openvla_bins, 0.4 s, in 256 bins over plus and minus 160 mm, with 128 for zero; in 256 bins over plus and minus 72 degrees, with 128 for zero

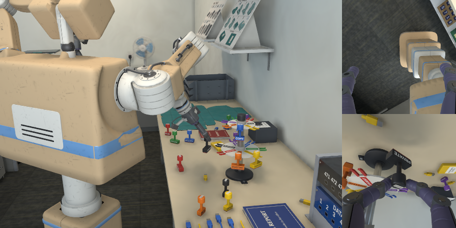R 143 91 1329, 58 73 36, -23 -28 93, 18, tips 0 -18 146, 0 16 146. L -380 -156 1295, 3 96 29, 86 13 -49, 126, tips 0 75 146, 0 -74 147. Base. Camera 635, -3 -96 -29

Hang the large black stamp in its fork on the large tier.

135 124 140 129 132 127 7 128 128 128 128 128 128 128 128 128 128 128 128 255 128 128 128 128 128 128 128 128 128
